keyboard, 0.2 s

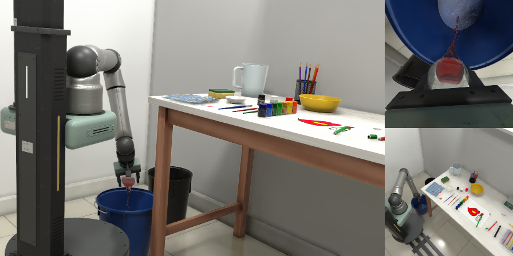R -237 653 1799, 4 87 48, -94 19 -27, 70. Base. Camera 974, 2 21 98, 100 -8 0

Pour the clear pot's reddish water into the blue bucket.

> d3 r5 s1 i6 e3 j1 x3
